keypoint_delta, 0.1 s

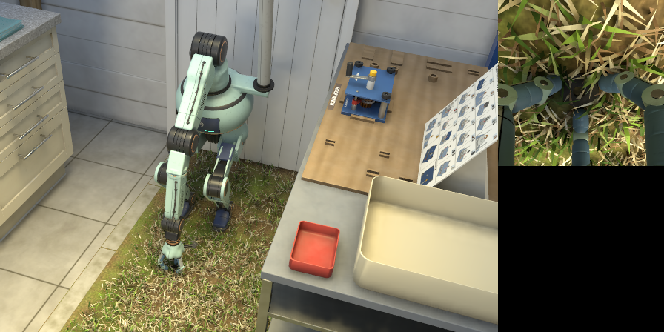R -191 1740 1610, 0 100 0, -29 0 -96, 41, tips 0 -29 147, 25 14 146, -25 14 146. Base. Camera 1755, 5 59 80, 100 -8 0

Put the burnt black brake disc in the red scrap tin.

R500501500499501494503501509t500505500i497498500m504498500 B500500500
